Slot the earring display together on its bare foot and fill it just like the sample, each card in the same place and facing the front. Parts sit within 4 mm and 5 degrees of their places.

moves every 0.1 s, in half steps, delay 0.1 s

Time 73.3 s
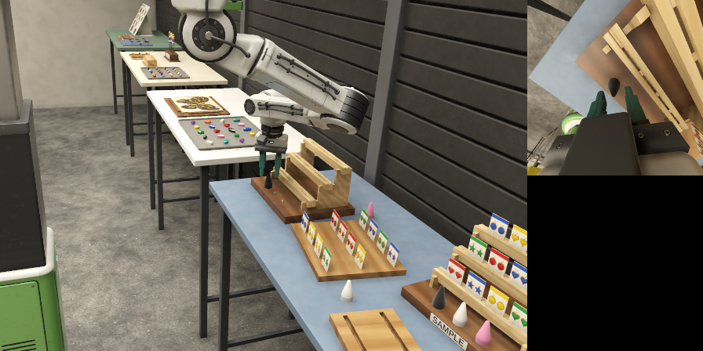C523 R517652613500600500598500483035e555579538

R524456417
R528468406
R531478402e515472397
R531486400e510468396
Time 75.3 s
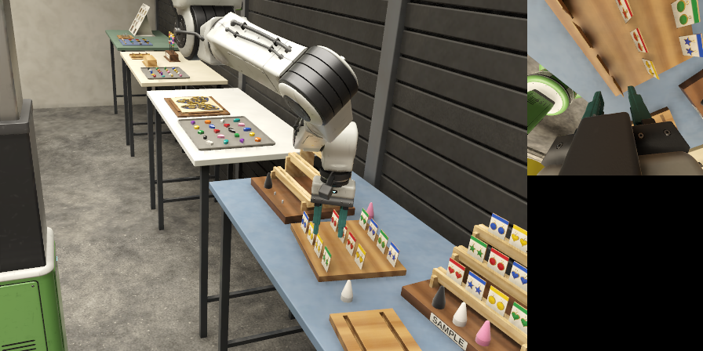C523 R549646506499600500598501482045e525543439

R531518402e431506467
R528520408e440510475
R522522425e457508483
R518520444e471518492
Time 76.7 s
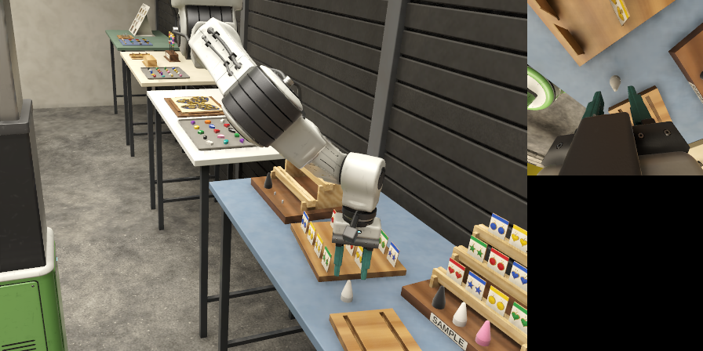C523 R557654480499600500598500483045e504551430

R502552500500500498500e488556510
R502552500e475570511
R500542500e483552511
R500528500
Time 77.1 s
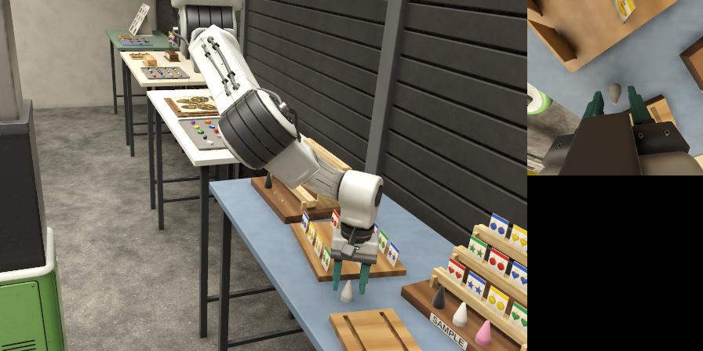C523 R558665480500600500598500483045e502561432

R500518500500500500500
hold
hold
R500500500500500500460
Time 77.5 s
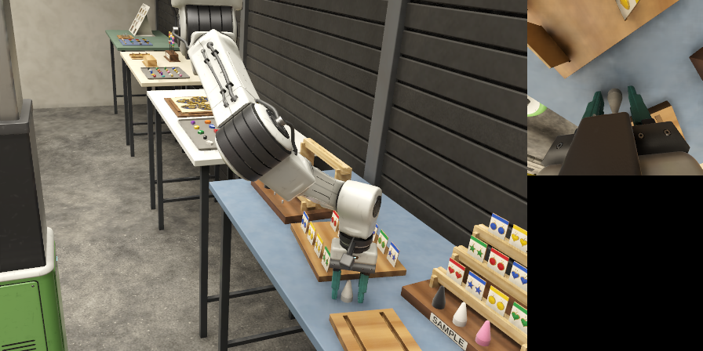C523 R558669480500600500598500482045e502565433

R500500500500500500460
R500500500500500500460
R498498500500500500460
hold
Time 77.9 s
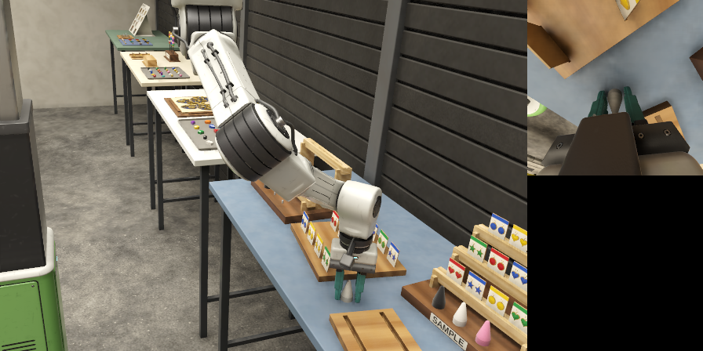C523 R558669480500600500598500482028e502565433

hold
R500498500
R500486500
R500470502
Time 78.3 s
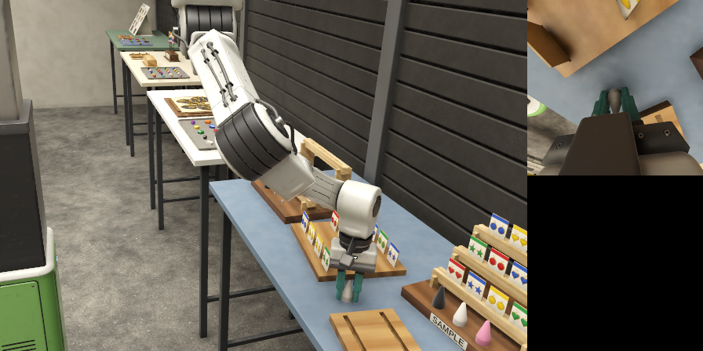C523 R558669480500600500598500482025e502565433

R498446508
R496428518
R487424542
R480432567
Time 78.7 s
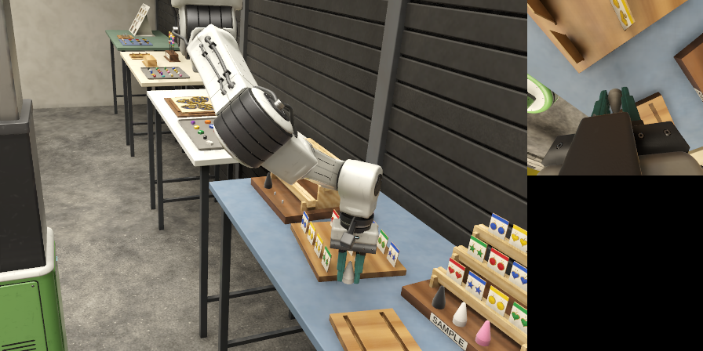C523 R557656483500600500598500482025e501559431

R473446588
R471462598
R468474604
R467484608
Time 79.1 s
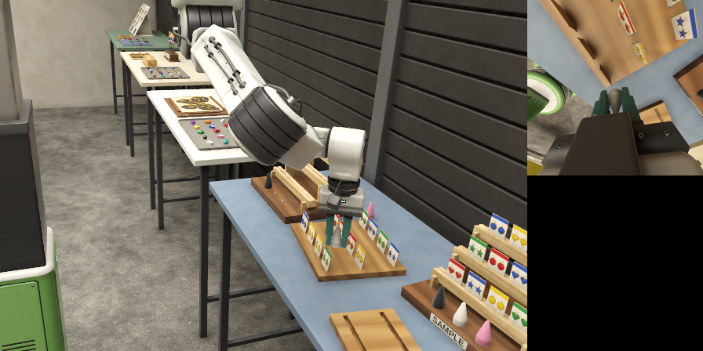C523 R551646502500600500598500482025e507558432

R467490610
R467494610
R467498608
R469502608
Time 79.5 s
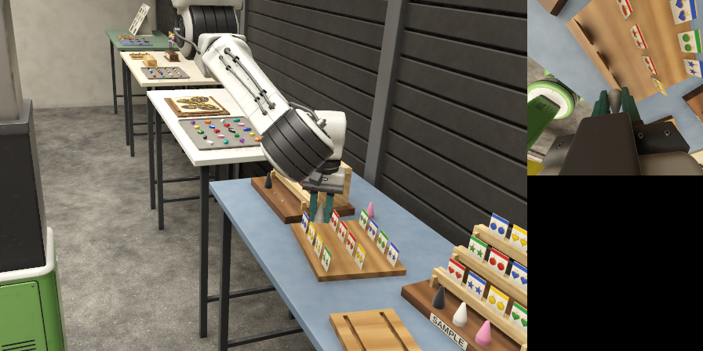C523 R543644528500600500598500482025e523572446

R469506608
R467508608
R467510608
R467512608
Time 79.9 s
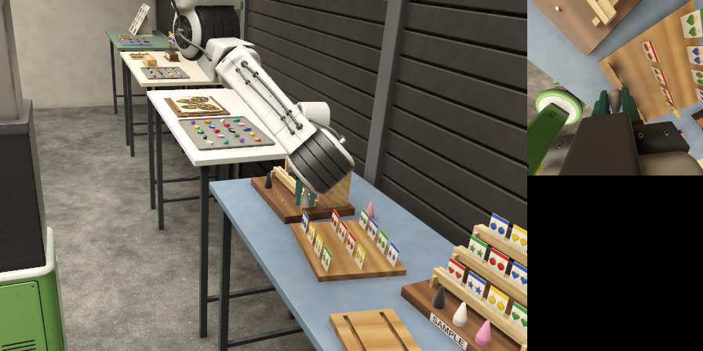C523 R536645552500600500598500482025e535585466

R467514608
R468516606
R470518606
R470520606
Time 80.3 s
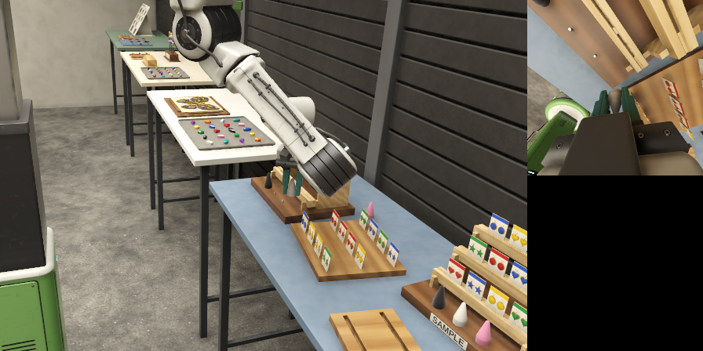C523 R530648572500600500598500482025e540594484

R468524604
R469526598
R476526583
R483526564
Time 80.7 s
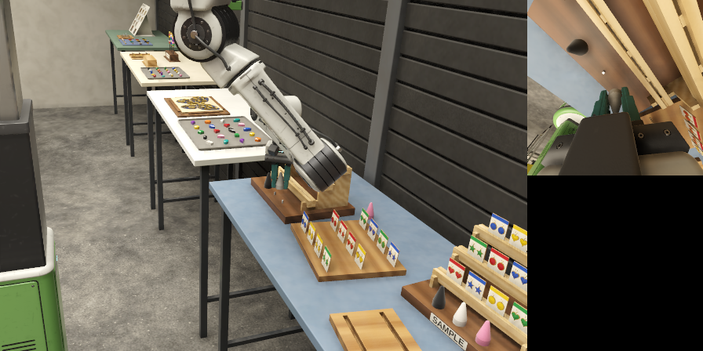C523 R523654594500600499598500482025e540602508

R490522537e499504535
R497518516
hold
R500502500
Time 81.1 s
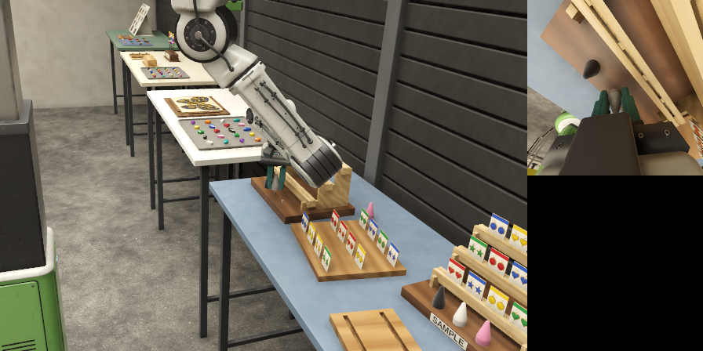C523 R522659601500600500598500482025e539604517

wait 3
R500498502
R499498504
R499500506
R499500506
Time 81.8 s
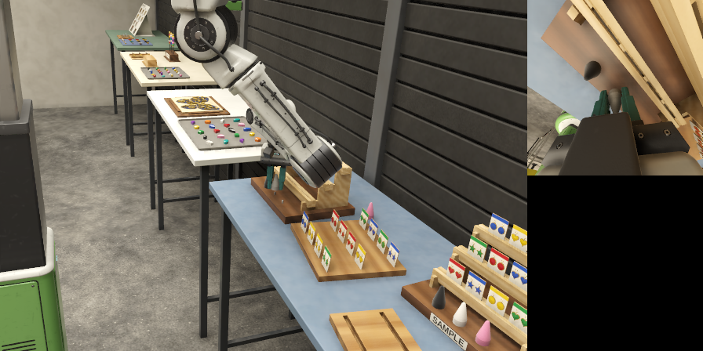C523 R522658601500600500598500482025e539604517

R497502504
R498506502
R498508500
R500510500
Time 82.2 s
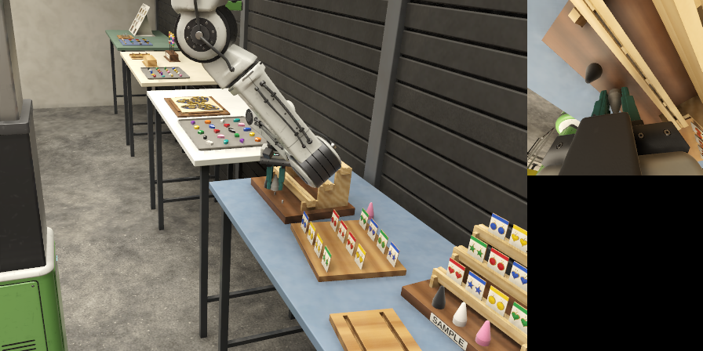C523 R521660602500600500598500482025e538604518

R500510500
R500510500
R500510500
R500516500
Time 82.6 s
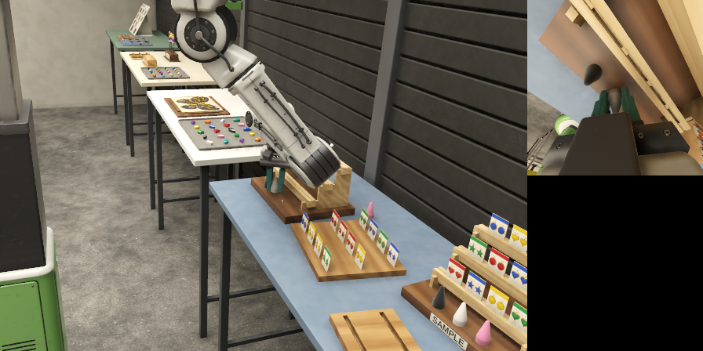C523 R521661602500600500598500482025e538604518

R500500500
hold
hold
hold
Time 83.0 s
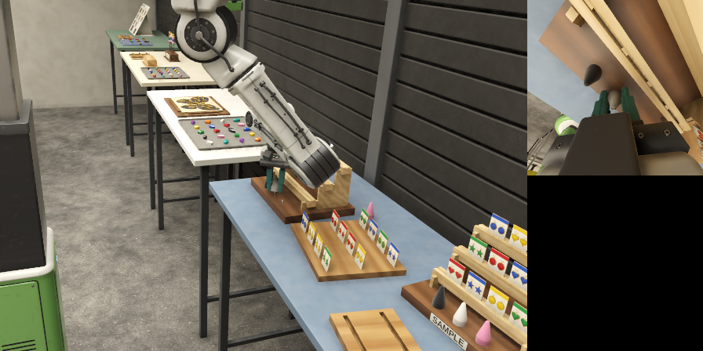C523 R521661602500600500598500482024e538605518

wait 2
R500492500
R498486498500498502500
R498486498
R500492500
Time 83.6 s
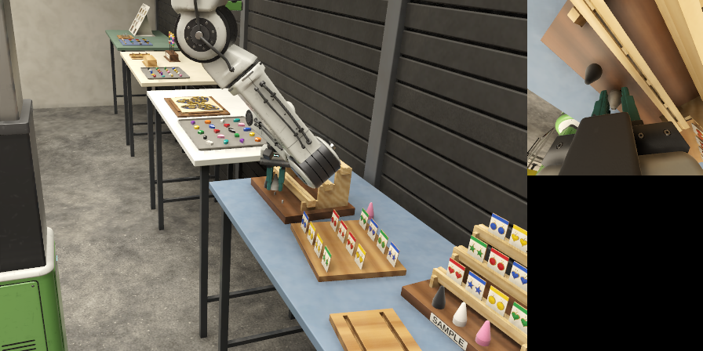C523 R521659602499600500599501483024e538604518

R500496500
hold
hold
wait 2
R500500498502500498500
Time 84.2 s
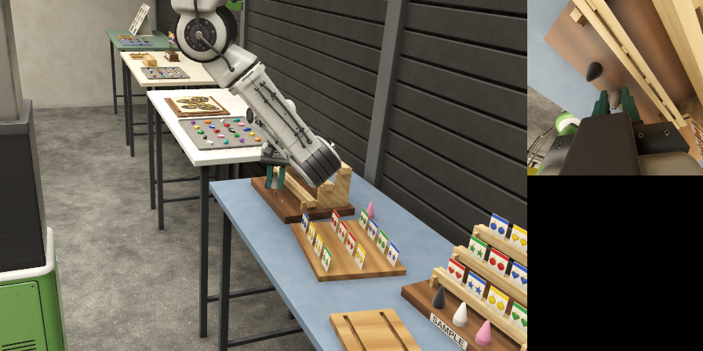C523 R521658602499600500599501483024e538604518

R501500496504500499500
R501500496507502497500
R501502496509502498500
R501504496506500499500
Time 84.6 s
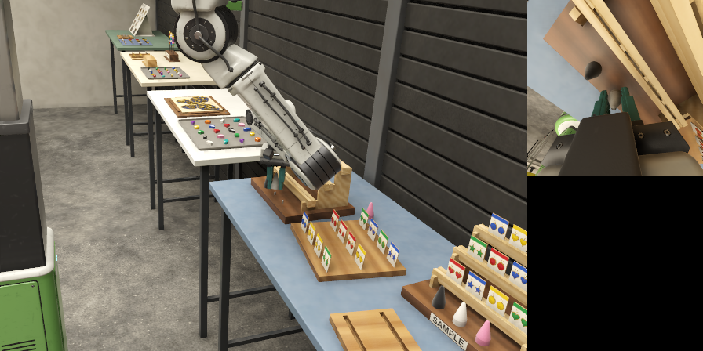C523 R521659601501600504598500482024e538604516

R503506496
R500510498
R500510500
R500510500
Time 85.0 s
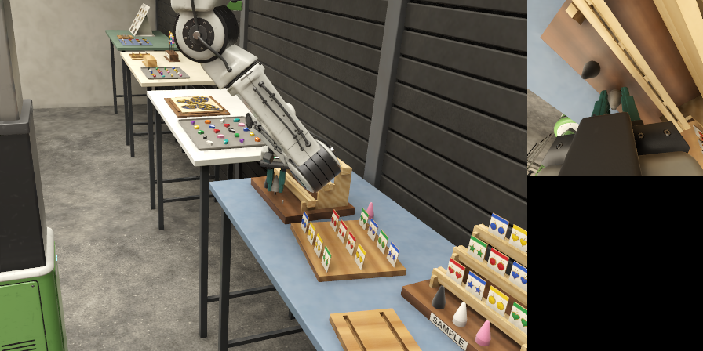C523 R522660601501600506599500483024e537605513

R500510500
R498512500
R500500500
hold
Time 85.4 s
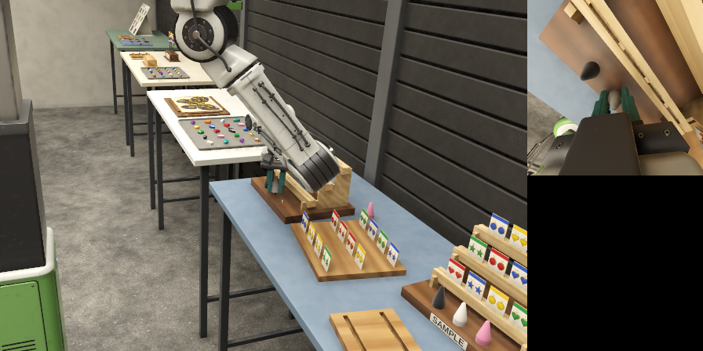C523 R522661601501600506598500483024e537605513

hold
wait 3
R498498500
R498494500
R498490500
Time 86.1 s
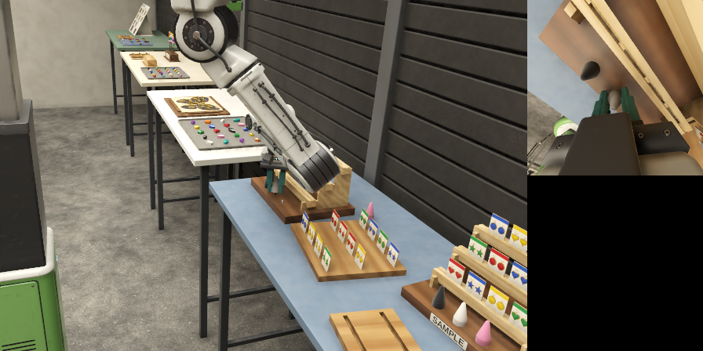C523 R522661601501600506598500483024e537605513

R500490500
R500492498
hold
R500498500
